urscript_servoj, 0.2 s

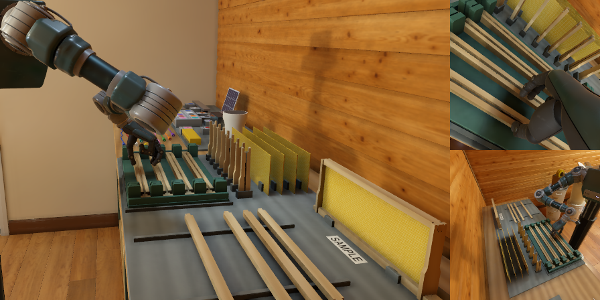R joints 55 33 -97 128 17 -100 108, 376 -24 936, -3 2 -100, 97 -22 -3, 46, tips 15 19 124, 24 78 125, 6 82 125, -10 40 63, -21 39 59. Torso joints 828. Base. Camera -58 -1281 1323, 49 84 -25, 87 -50 3
servoj([0.9598, 0.5813, -1.6954, 2.2379, 0.3019, -1.7424, 1.8854])
rq_move(132)
set_thumb([0.015, 0.019, 0.124])
set_index([0.024, 0.078, 0.125])
set_middle([0.006, 0.082, 0.125])
set_ring([-0.010, 0.040, 0.063])
set_little([-0.021, 0.039, 0.059])
set_torso([0.828])
set_base([0.000, 0.000, 0.0000])

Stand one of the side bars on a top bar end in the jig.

servoj([1.0288, 0.6892, -1.6800, 2.2842, 0.3480, -1.6201, 1.7519])
rq_move(144)
set_index([0.024, 0.076, 0.125])
set_middle([0.007, 0.076, 0.125])
set_ring([-0.010, 0.040, 0.064])
set_little([-0.021, 0.039, 0.060])
set_base([0.000, 0.000, -0.0001])
